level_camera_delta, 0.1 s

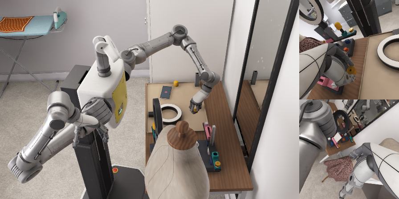R -280 945 845, -8 97 -21, 88 17 45, 104, tips 9 -10 133, 25 112 135, 7 113 135, -11 113 131. L 242 1340 1434, 0 100 0, 77 0 64, 22, tips 15 -29 134, 26 -68 136, 7 -67 135, -11 -47 60. Base. Camera 1515, -2 65 76, 100 4 0

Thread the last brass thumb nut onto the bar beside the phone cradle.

R500500500t500500500i500500500m500500500r500500500 L530490457499501500485t501488497i499507498m500506498r500501500 B500500500
